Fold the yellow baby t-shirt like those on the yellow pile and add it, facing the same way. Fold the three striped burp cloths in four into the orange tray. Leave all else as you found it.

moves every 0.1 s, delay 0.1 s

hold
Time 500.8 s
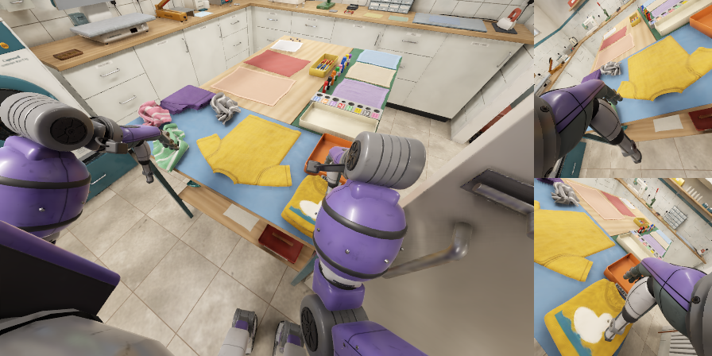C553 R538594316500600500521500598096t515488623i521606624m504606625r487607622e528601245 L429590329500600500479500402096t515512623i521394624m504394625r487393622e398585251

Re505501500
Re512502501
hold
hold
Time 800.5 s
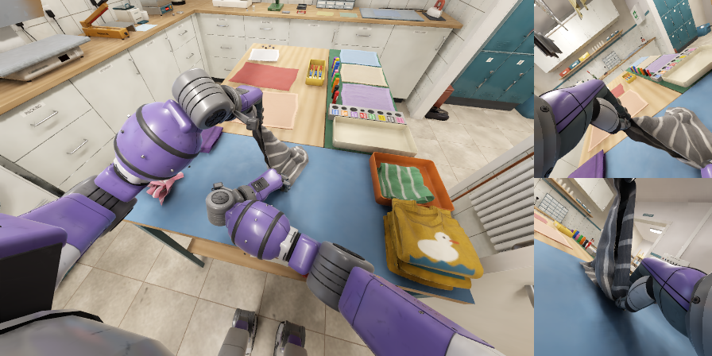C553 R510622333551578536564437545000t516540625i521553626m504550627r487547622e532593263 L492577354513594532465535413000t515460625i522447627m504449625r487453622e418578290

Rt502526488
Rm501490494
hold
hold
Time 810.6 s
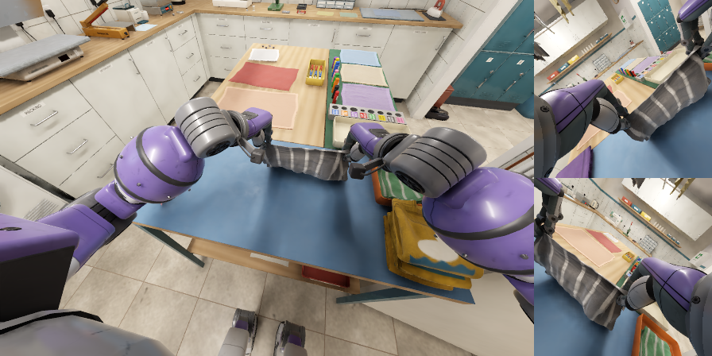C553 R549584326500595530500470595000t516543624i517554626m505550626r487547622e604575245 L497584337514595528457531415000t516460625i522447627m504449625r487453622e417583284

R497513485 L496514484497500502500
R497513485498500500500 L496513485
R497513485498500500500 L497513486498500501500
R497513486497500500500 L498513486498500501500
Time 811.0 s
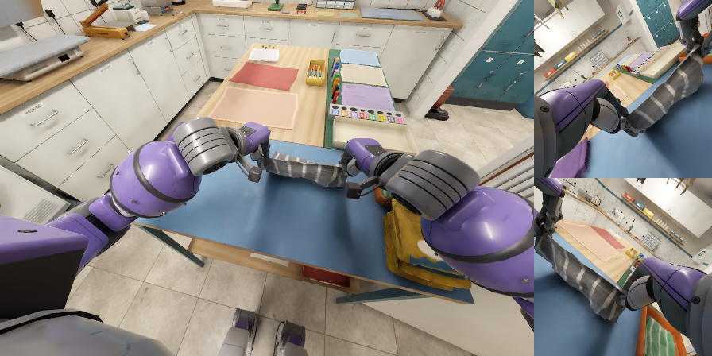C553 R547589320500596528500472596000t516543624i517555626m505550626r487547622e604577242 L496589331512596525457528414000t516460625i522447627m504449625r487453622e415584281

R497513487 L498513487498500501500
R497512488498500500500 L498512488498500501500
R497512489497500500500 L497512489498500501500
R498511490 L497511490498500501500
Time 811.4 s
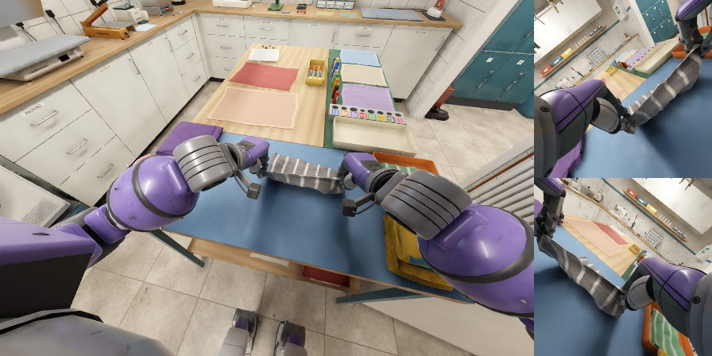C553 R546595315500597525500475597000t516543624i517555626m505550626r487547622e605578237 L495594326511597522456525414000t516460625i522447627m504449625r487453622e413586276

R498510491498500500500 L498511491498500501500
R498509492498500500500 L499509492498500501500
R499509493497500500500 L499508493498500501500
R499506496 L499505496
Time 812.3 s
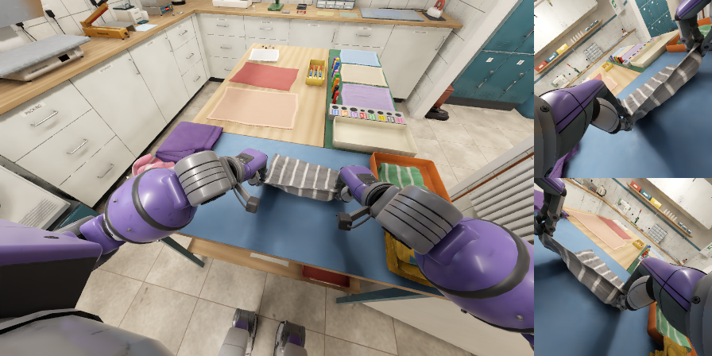C553 R545600310500598520500480598000t516543624i517555626m505550626r487547622e605580234 L494600321509598519456521413000t516460625i522447627m504449625r487453622e411588272

R502499509495503501500 L503498510495498502500e510497516
R504499512494504501500 L505497514494498502500
R504499513494504501500 L505497515494498502500
R504499513494504501500 L506498516494498502500
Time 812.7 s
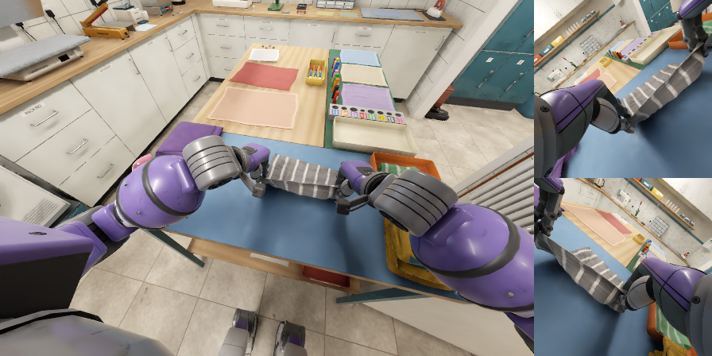C553 R547600314500599513505487599000t516543624i517555626m505550626r487547622e602580240 L496599326506599511458512410000t516460625i522447627m504449625r487453622e417587279

R505500514493504501500 L506499517495498503500
R505502515493504501500 L506500518495498503500
R505504516494504501500 L506501519494498502500
R505505516494504501500 L506503520494498502500
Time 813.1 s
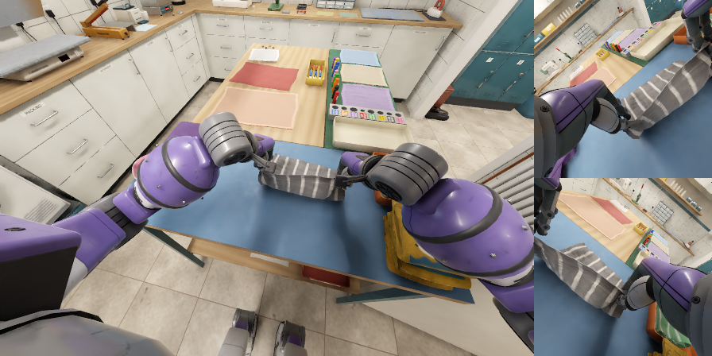C553 R548600319499600504511496599000t516543624i517555626m505550626r487547622e600580245 L498599332502600504460505408000t516460625i522447627m504450625r487453622e422586284

R505506516494504501500e495497514 L507504520494497502500
R505507516494504501500 L508506520495497502500
R506509516494504501500 L507507521495498502500
R505510515494503501500 L507509520494498502500
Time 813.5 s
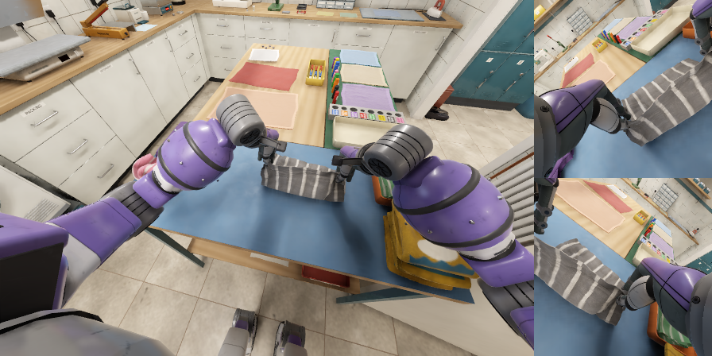C553 R551604327497600494517507598000t517543624i517555626m505550626r487547622e596579253 L501602342499600494464494407000t515460625i522447627m504450625r487453622e431584291

R505510515494504501500 L507509519494498502500
R505511515494504501500 L507511519495498503500
R505512515494504501500 L507512519495498503500
R505512514494504501500 L506513519494497502500
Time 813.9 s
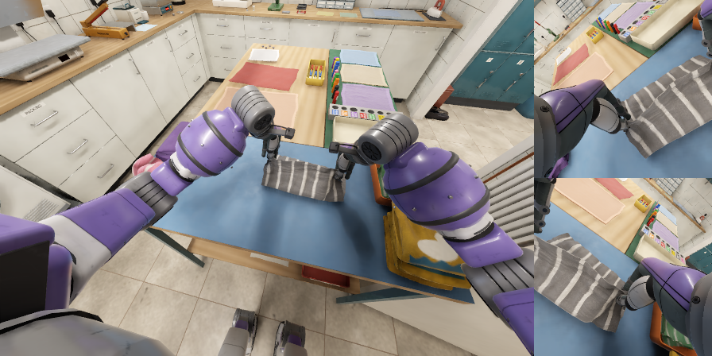C553 R553608333495599485522516596000t517544624i517555626m505549626r487547622e593579258 L504606349495599485467484407000t515460625i522447627m504450625r487453622e438581296

R505512514495504501500 L506513518494497502500
R505512513495504501500 L506513517495498502500
R505512512494504501500 L506513516495498502500
R505511512494504501500 L505513515495498502500
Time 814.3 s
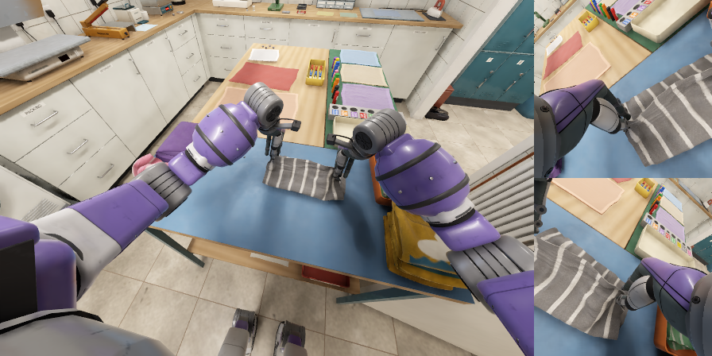C553 R555613338492597477528525593000t517544624i517555626m505549626r487547622e589578263 L506612356493597476471475408000t515461625i522447627m504450625r487453622e446578299

R504511511494503501500 L505512513495498502500
R502507507 L503508508
R501502503499501500500
hold
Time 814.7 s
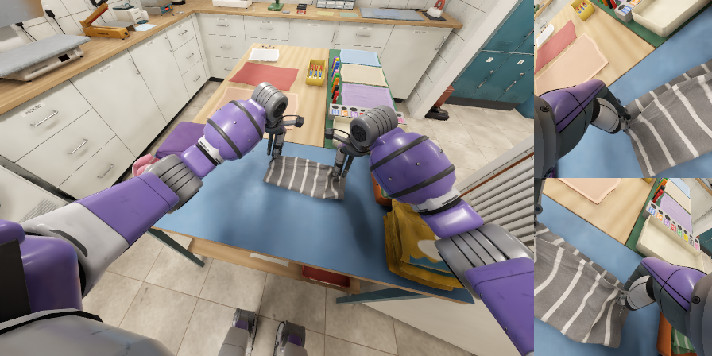C553 R556616341490595471530530591000t517544624i517555626m505549626r487547622e586578266 L507615360492595471473470408000t515461625i522447627m504450625r487453622e450576301

hold
hold
hold
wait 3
R501504503 L502505504
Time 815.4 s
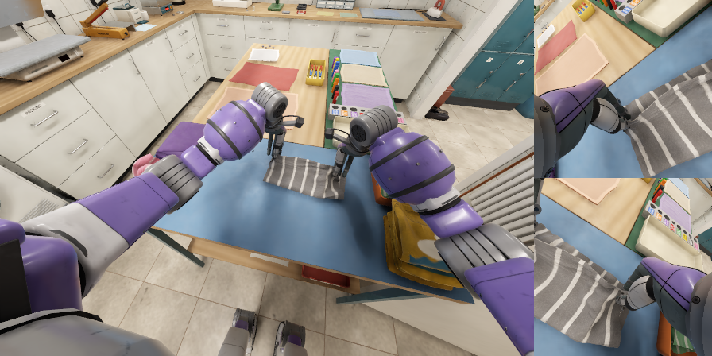C553 R556616341490595472530530590000t517544624i517555626m505549626r487547622e586578266 L507615360492596472473471408000t515461625i522447627m504450625r487453622e450577301

R503508506 L503509508499500501500
R504509508 L504511510
R504508509 L504510510
R503509509499501500500 L504510509
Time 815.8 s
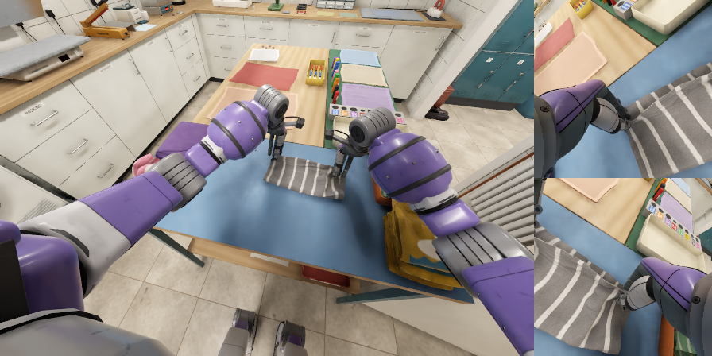C553 R557619343490595471530530590000t517544624i517555626m505549626r487547622e585578267 L508619363491595471474469409000t515461625i522447627m504450625r487453622e454575302

R503508508 L504510509
R502505504500500500500 L503506505500499500500
L501502502
hold
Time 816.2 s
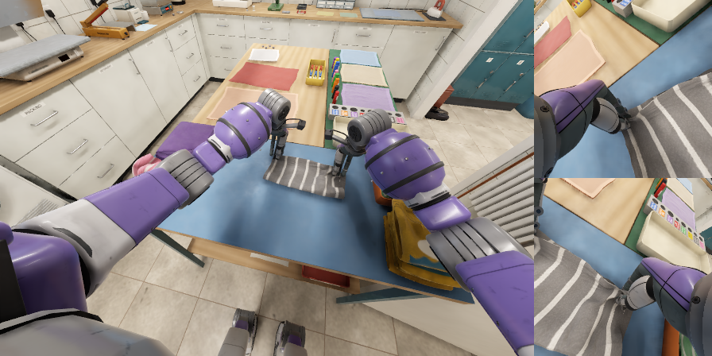C553 R558622346490595471531531590000t517544624i517555626m505549626r487547622e583577268 L510622366491595470474469408000t515461625i522447627m504450625r487453622e457574303

R500500500
hold
Rt501523489
R500499501504500499500t500515493i503487495m500496497r500505500 L500500501504500498500t501485494i498511496m500500499r500496501
R501499502508500497500t499498499i503499498m499507499r499513500 L500500502509500497500t500500498i499496500m500492500r500489501
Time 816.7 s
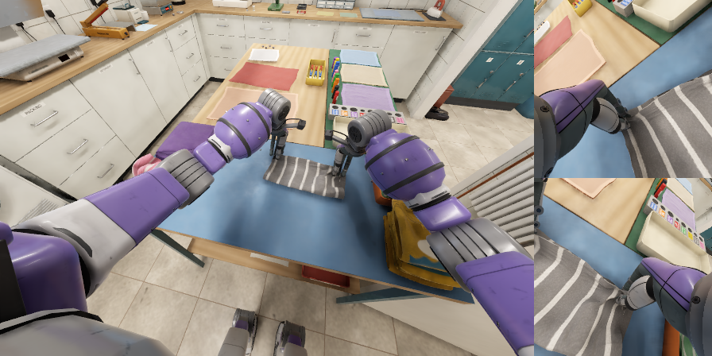C553 R558622346490595471531531590000t517544624i517555626m505549626r487547622e583577268 L510622366491595471474469408000t515461625i522447627m504450625r487453622e457574303

R501500502510500496500t498486501i502510500m499515499r500515501 L500500502511500497500t500510500i499489499m500486501r500484501
R501500502511500497500t496484501i502511499m500516500r501509500 L501500502511500497500t500512500i499487499m500486501r501489500
R500499503511500497500t497485501r501508500 L501500502510500497500t500511501r500492499
R501499502510500497500t499494500i501503499m500504500 L501499502509500497500t500505500i500496500m500497500r500495499
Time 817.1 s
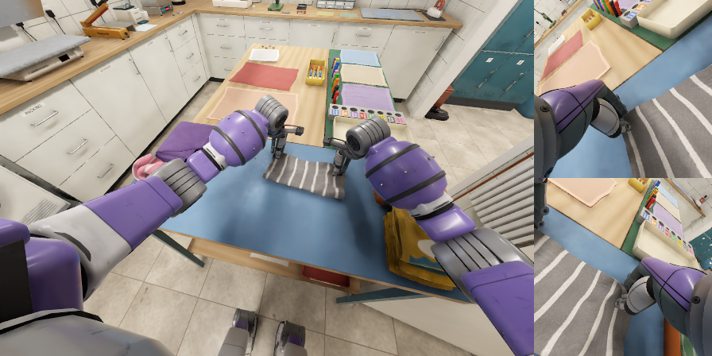C553 R559622348495599486532515594018t515531624i520564626m504564625r487561622e586580263 L510622368496599486473486405019t515469624i521436626m504436625r488438622e451580299

R504499504506500498500t500499500 L501499503506500498500t500501500
R507500505502500499500i500499500 L501500504
R509499507 L502500506
R509500506 L502499506
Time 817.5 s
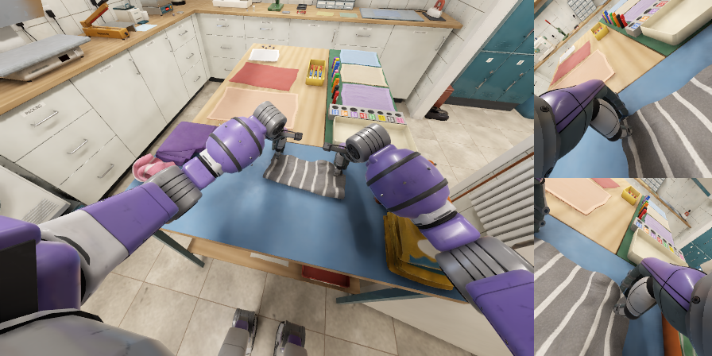C553 R560621349498600493532507594023t515528624i521565625m504566625r488566622e587581262 L511621369498600493473493404023t515472624i521434626m504434625r488434622e450581298

R509500506 L502499505
R508500506 L501499505
R508499507e503494504 L501500505
R508499506 L501500505
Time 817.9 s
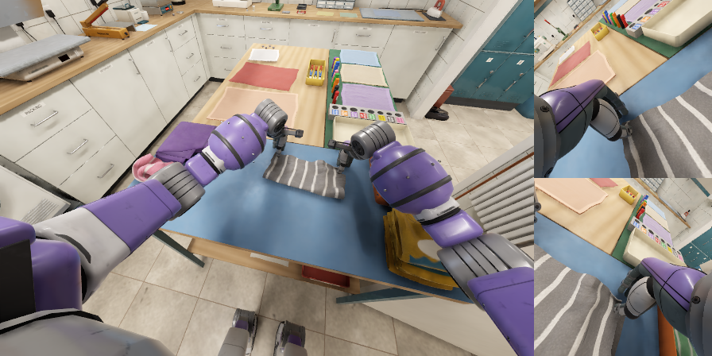C553 R564621352498600493532507594022t515528624i521565625m504566625r488566622e587580263 L511621371498600493473493404023t515472624i521434626m504434625r488434622e452579299

hold
R502500501
hold
hold
R500496500500506500500t500497500i500504500m500503500r500504500 L500493500502503499500t500502500i500498500m500498500r500498500
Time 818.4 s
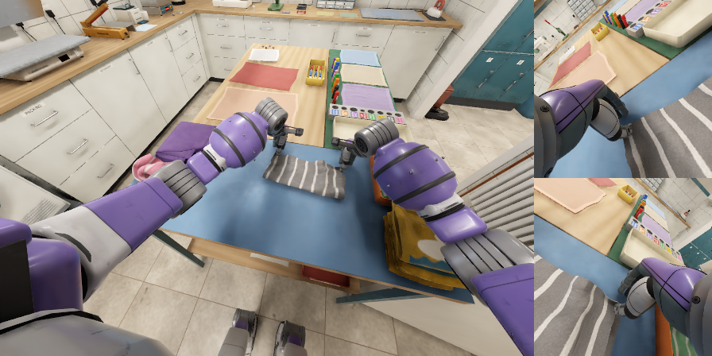C553 R566621354498600493532507594022t515528624i521565625m504566625r488566622e588578264 L511621373498600493473493404023t515472624i521434626m504434625r488434622e452579300

R500492500500512500500t500491500i500509500m500509500r500509500 L499485499503506498500t500504500i500496500m500497500r500496500
R499489501500514500500t500486500i500514500m500514500r500514500 L496480497504507498500i500497500m500497500r500497500
R498489500499513501500t500487500i500512500m500512500r500512500 L493480495504506498500e481498501
R498487499499514501500t500492500 L491479493503507498500
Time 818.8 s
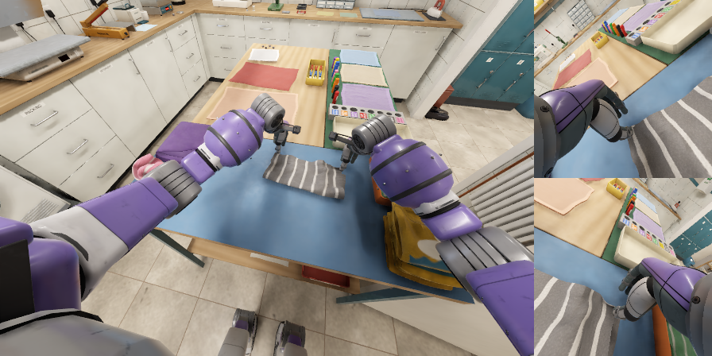C553 R566618354497600494544507589039t515520624i521574625m504574625r488574622e586578265 L511616372500600497466497406029t515475624i521431626m504431625r487431622e449579299

R498487498500514500500i500503500 L488479491503507498500
R497487497500514500500 L486480488503507498500
R495486496499514500500 L484481486503506498500
R493486495499514500500 L481482483503506497500
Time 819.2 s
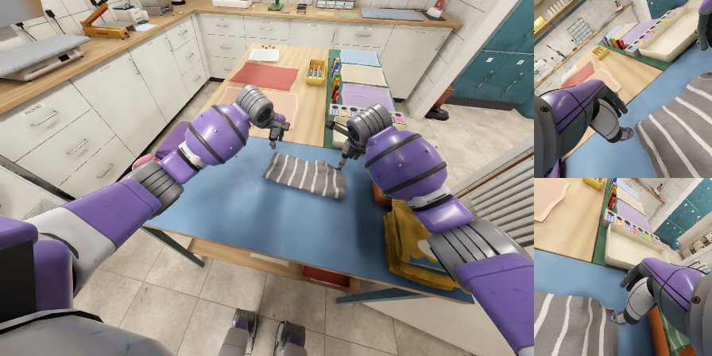C553 R565612353494600494564508577054t515512624i521581625m504581625r487581622e582577269 L506606368503600503456504410030t515476624i521431626m504431625r487430622e436578298

R492488494499514500500 L479484482503507497500
R491490492499513500500 L478486481503507498500
R490492492500514500500 L477486481504507498500
R490494491500514501500 L477488480503507498500
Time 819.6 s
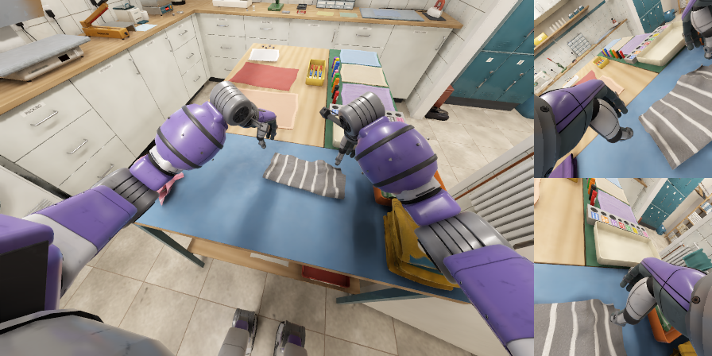C553 R561607350493600495578509562054t515512624i521581625m504581625r487581622e577578272 L497599360507599508448510415030t515476624i521431626m504431625r487430622e422579292

R490495491499514501500 L477490480503507498500
R491496491499513500500 L476492480503507498500
R490497493499513500500e495495507 L476494479503507498500
R491498494500513500500e517473513 L477495481503506498500
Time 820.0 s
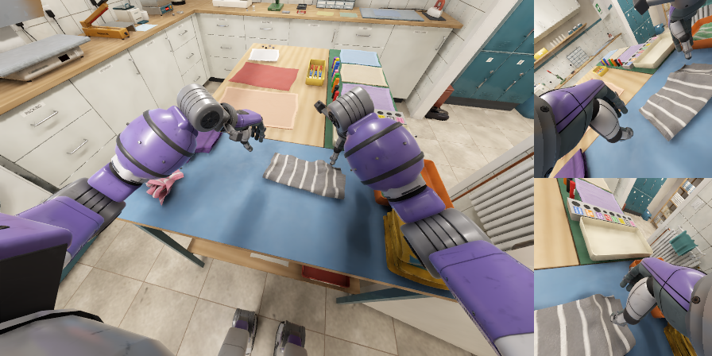C553 R557605346491600496589510545054t515512624i521581625m504581625r487581622e573578274 L487595352511599512440517422030t515476624i521431626m504431625r487430622e408576284

R494499494499513500500e524464515 L478496482503506498500
R500500495499509500500e515475509 L478497483503507498500
R500501498499503501500 L479499483503507498500
L480499484503506498500
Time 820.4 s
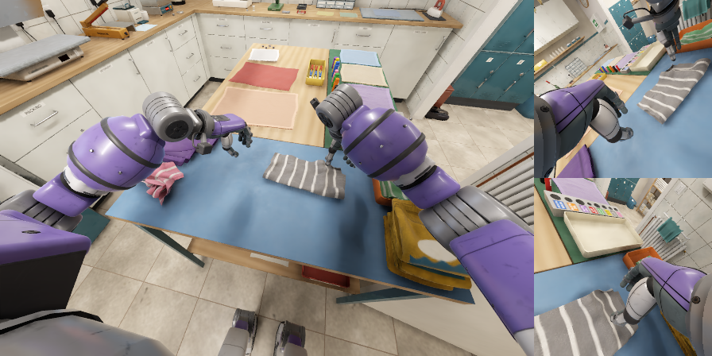C553 R555605344491600497595510531054t515512624i521581625m504581625r487581622e580568278 L478593344516597516433522429030t515476624i521431626m504431625r487430622e395571274

R500500500 L482500485502505498500
L484500487501503498500
L486501489
L492501493
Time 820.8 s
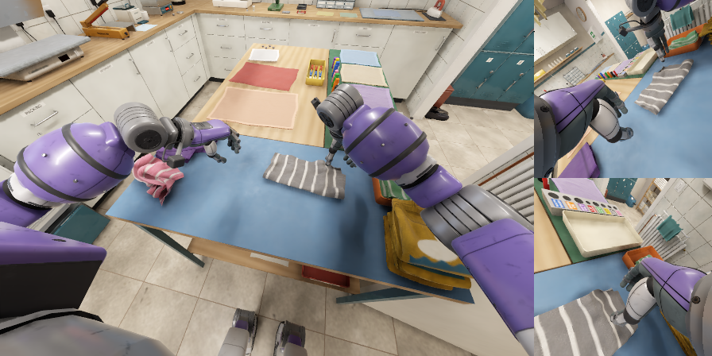C553 R555605344490599497594511531054t515512624i521581625m504581625r487581622e580568278 L471593338519597518430526434030t515476624i521431626m504431625r487430622e388564267

hold
R500500500
hold
hold
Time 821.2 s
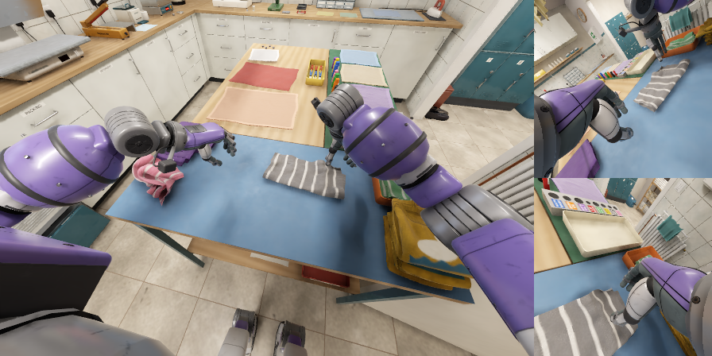C553 R555605344490599497594511531054t515512624i521581625m504581625r487581622e580568278 L469593336519597518430526434030t515476624i521431626m504431625r487430622e386562265

hold
R495500500500505499500e500489507
R490501500500510498500e498480514
R487502501500511498500e494478516
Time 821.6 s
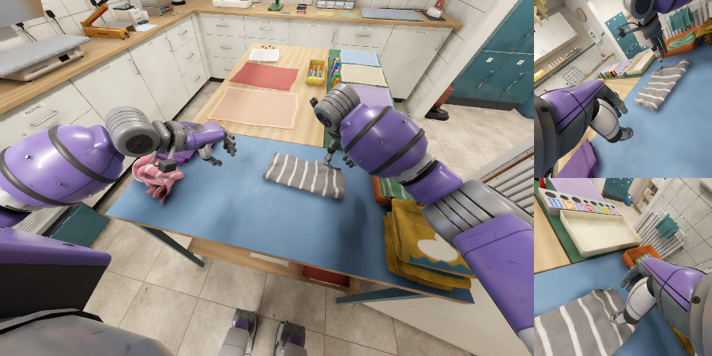C553 R553605344491600498597509525054t515512624i521581625m504581625r487581622e579564281 L469593336519597518430526434030t515476624i521431626m504431625r487430622e386562265

R485503501500511498500e490480515
R484503501500511498500e486483514
R483504500500511498500e483487513
R483506500500511498500e481490512
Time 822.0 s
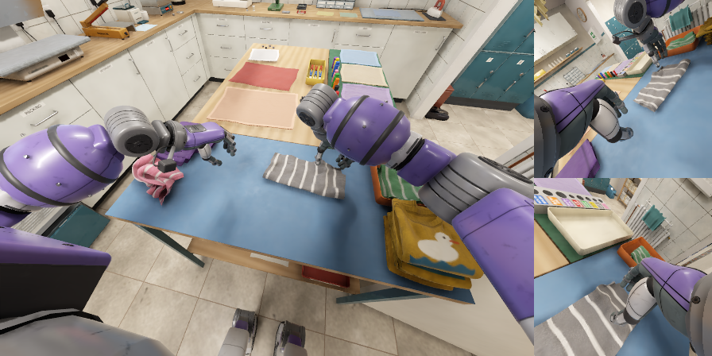C553 R547606344494600499599506510054t515512624i521581625m504581625r487581622e575558285 L469593336519597518430526434030t515476624i521431626m504431625r487430622e386562265

R483507501500511498500e478493510
R483510501500511498500e476497508
R483512500500511498500e475500507
R485514500500511498500e475500506
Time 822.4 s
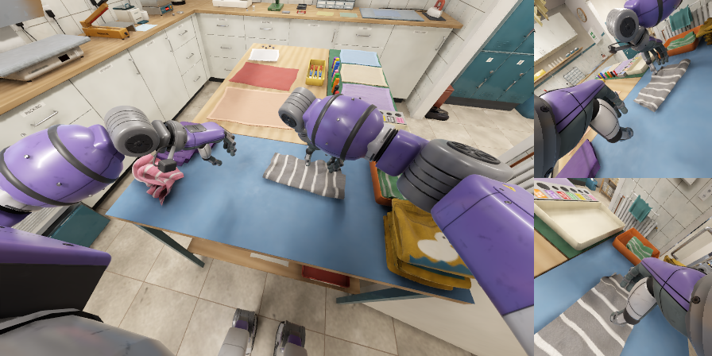C553 R540610345497600500600503494054t515512624i521581625m504581625r487581622e566555290 L469593337519597518430526434030t515476624i521431626m504431625r487430622e386562265

R487514501500511498500e476499505
R490515501500510498500e477501503
R492517501500508499500e479505501
R493516501e484503501
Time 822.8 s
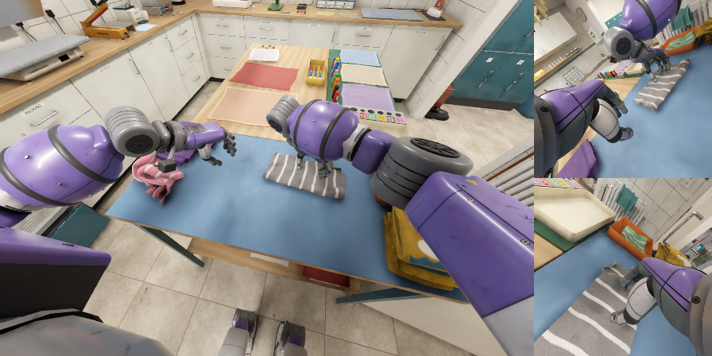C553 R535617345500600500597500477054t515512624i521581625m504581625r487581622e554556292 L469593336519597518430526434030t515476624i521431626m504431625r487430622e386562265

R495515500500502500500e488501501
R497513500e492501500
R497511500
R499507500
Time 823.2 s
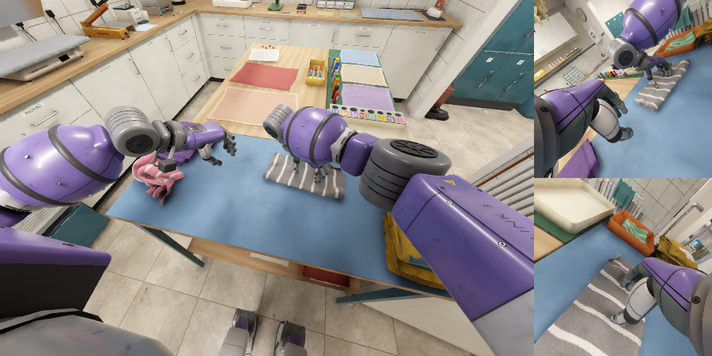C553 R533622345500600500597500476054t515512624i521581625m504581625r487581622e550556292 L469593337519597518430526434030t515476624i521431626m504431625r487430622e386562265

hold
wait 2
Rt500506500i500495500m500496500r500495500
hold
Ri500495500m500495500r500495500
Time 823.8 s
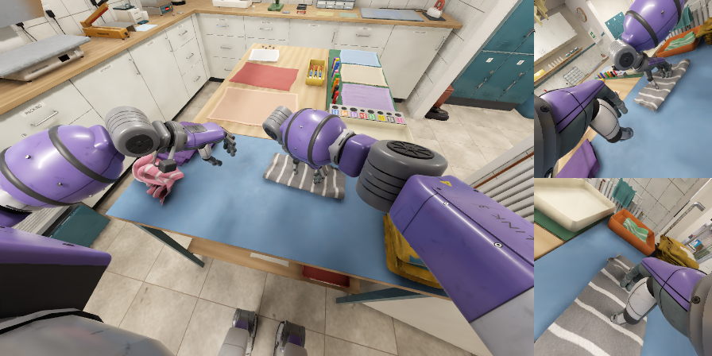C553 R533623345500600500597500476051t515514624i521579625m504580625r488579622e549557292 L469594337519597518430526434030t515476624i521431626m504431625r487430622e386562265

Rt500505500i500495500m500496500r500495500
Ri500495500m500496500r500494500
Rt500505500i500495500m500496500r500494500
Ri500495500m500496501r500494500
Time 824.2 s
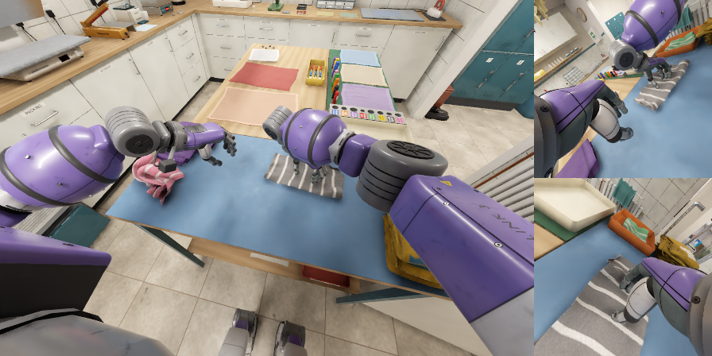C553 R533623345500600500597500476044t515516625i521575625m504575625r488573622e549557292 L469594337519597518430526434030t515476624i521431626m504431625r487430622e386562265

Rt500505500i500495500m500496501r500494500
Rt501506500i500495500m500495500r500494500
Rt501506500i500495500m500495500r500494500
Rt500506500i500495500m500495500r500494500
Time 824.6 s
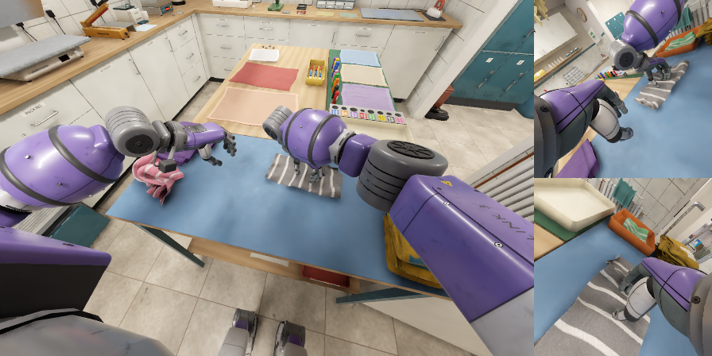C553 R533623345500600500597500476035t515520625i521570625m504570625r488566622e549557292 L469594337519597518430526434030t515476624i521431626m504431625r487430622e386562265

Rt500507500i500495500m500495500r500494500
Rt500507500i500495500m500495500r500494500
Rt500508499i500494500m500495500r500494500
Rt501508499i500494500m500495500r500494500
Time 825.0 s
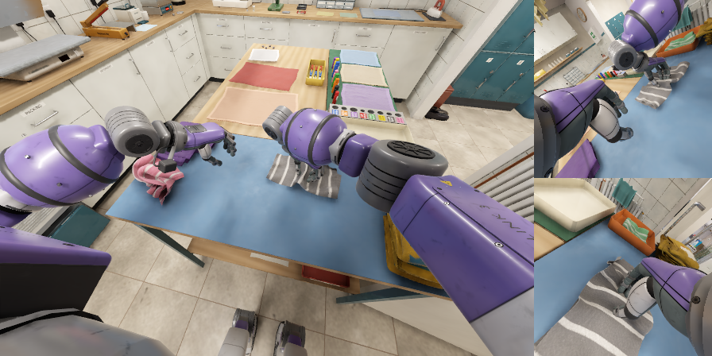C553 R533623345500600500597500476025t514524625i521565626m504564625r488558622e549557292 L469594337519597518430526434030t515476624i521431626m504431625r487430622e386562265

Rt501507500i500494500m500495500r500494499
Rt500506500i500494500m500495500r500494499
Rt500506500i500493500m500495500r500494500
Rt500507500i500493500m500495500
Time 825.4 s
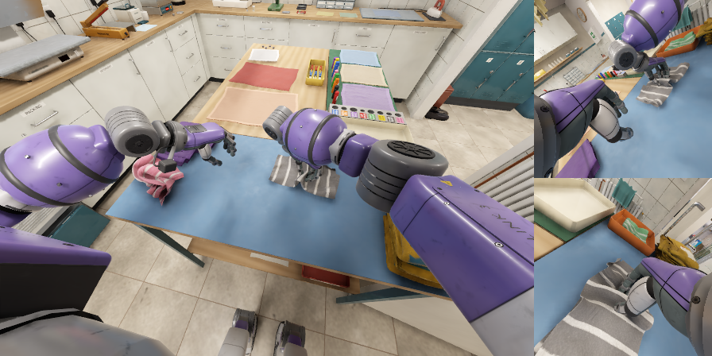C553 R533623345500600500597500476012t515531625i521558626m504558625r487551621e549557292 L469593337519597518430526434030t515476624i521431626m504431625r487430622e386562265

Rt500507500i500492499m500495500
Rt500507499i500492498m500495500
Rt500504499m500494500
Ri500496499m500494500
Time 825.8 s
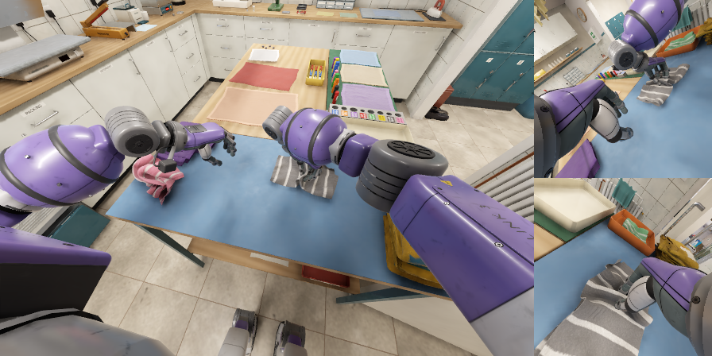C553 R533623345500600500597500476002t515535626i522552626m504552626r487548622e549557292 L469594337519597518430526434030t515476624i521431626m504431625r487430622e386562265

Rt501515496i499491497m501497498
Rt502525491i498486494m501495496
Rt503533487i497482492m501493495
hold
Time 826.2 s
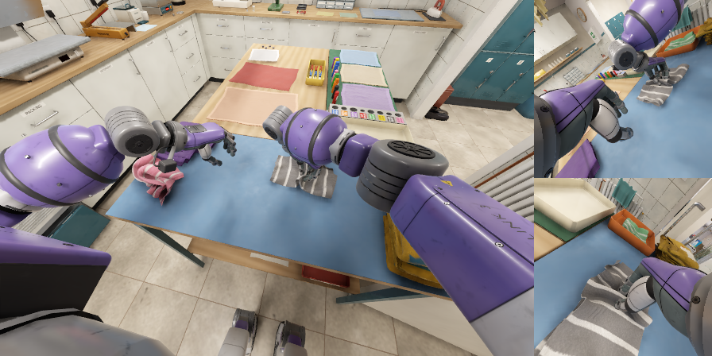C553 R533623345500600500597500476001t515535626i522551626m504551626r487547622e549557292 L469594337519597518430526434030t515476624i521431626m504431625r487430622e386562265

hold
Ri496482492
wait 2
R501498500500499501500
R501493500500498502500
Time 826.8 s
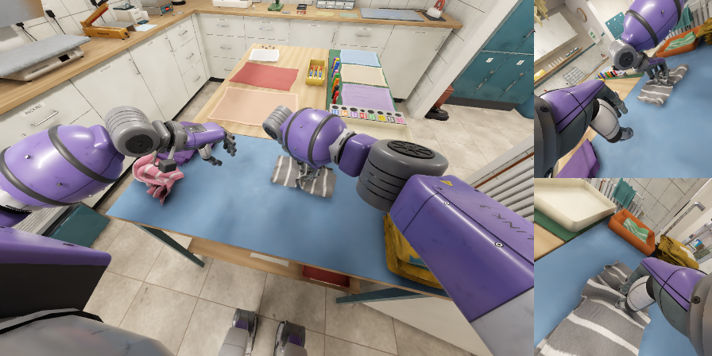C553 R533623345499600500597501476000t515536625i522551626m504552626r487548622e549557292 L469593337519597518430526434030t515476624i521431626m504431625r487430622e386562265

R501488500500498502500
R501485499501498503500
R501483500501499503500
R501483500500499503500
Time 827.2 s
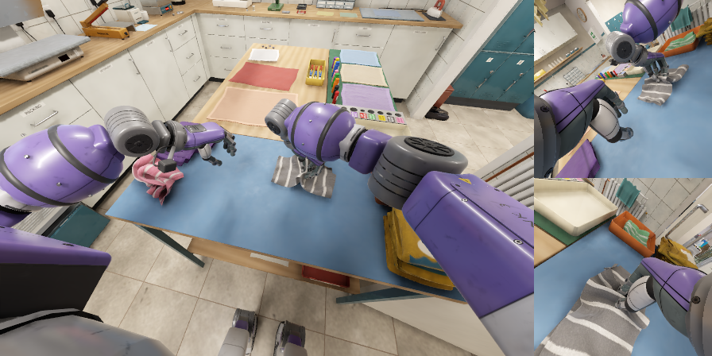C553 R533617345495600501598505479000t515536626i522551626m504552626r487548622e556554292 L469593337519597518430526434030t515476624i521431626m504431625r487430622e386562265

R501482500500498503500
R502481500500498503500e513486502
R502480500500498503500e513481503
R502480500500499503500e512479503
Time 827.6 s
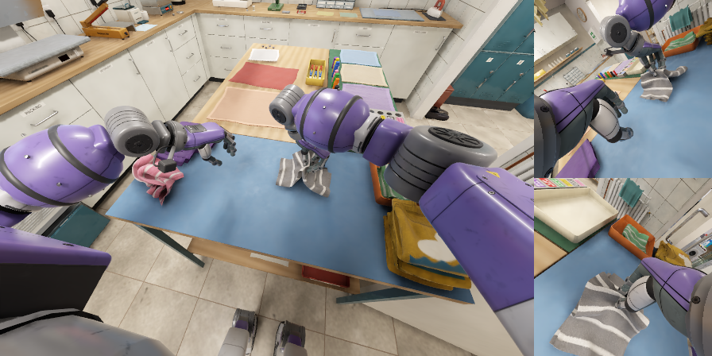C553 R534608345491600501598509481000t515536626i522551626m504552626r487548622e561549293 L469593337519597518430526434030t515476624i521431626m504431625r487430622e386562265

R503479500500499503500e512479502
R504478500500498503500e512478501
R505479500500498503500e512478500
R506478500500499503500e512477499
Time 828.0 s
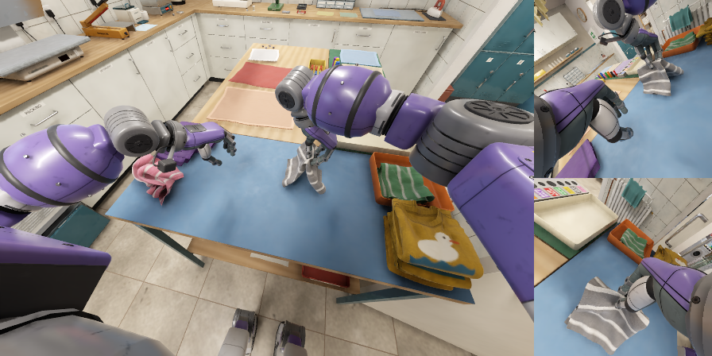C553 R535599345486599502598514484000t515536626i522551626m504552626r487548622e566539294 L469593337519597518430526434030t515476624i521431626m504431625r487430622e386562265

R508479500500499503500e513478498
R510479501501498503500e514477497
R514482500500498503500e515478496
R517483500500498503500e516479494
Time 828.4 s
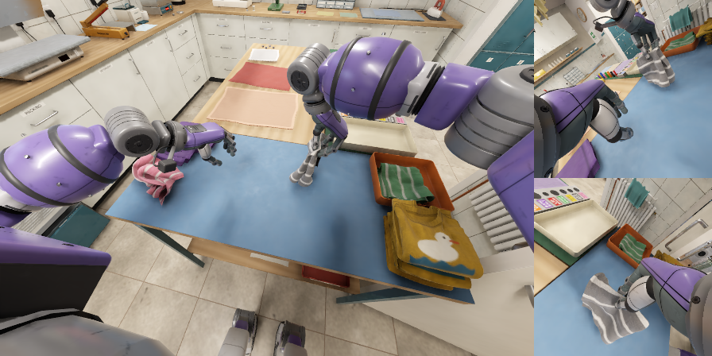C553 R538591345483598502597517486000t515536626i522551626m504552626r487548622e570532293 L469593337519597518430526434030t515476624i521431626m504431625r487430622e386562265

R520487500500499503500e517481493
R521491500500499503500e519488491
R522495499500498503500e520494491
R522496499501498503500
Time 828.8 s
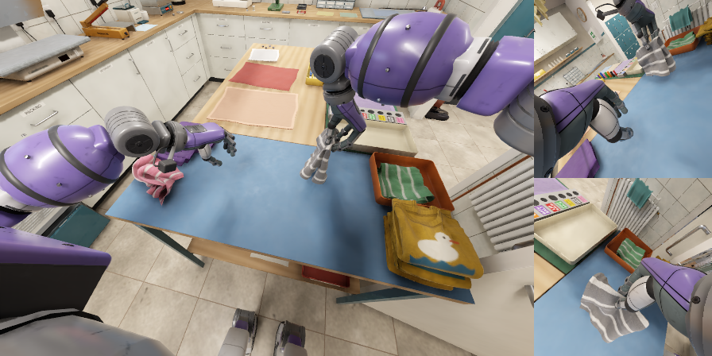C553 R547586345478598502597522488000t515536626i522551626m504552626r487548622e578525290 L469593336519597517430526434030t515476624i521431626m504431625r487430622e386562265

R522499499500498503500
R521500499500499503500
R521502499501499503500
R521502499501498503500
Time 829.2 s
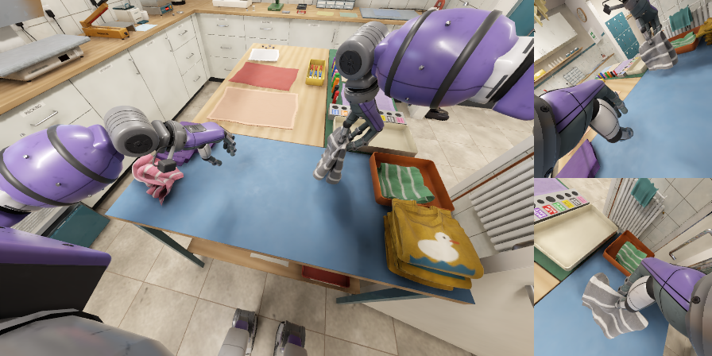C553 R557586345473596502596527491000t515536626i522551626m504552626r487548622e588524285 L469593336519597518430526434030t515476624i521431626m504431625r487430622e386562265

R519502499500498503500
R518502499500499502500
R517502499501499502500
R515502499
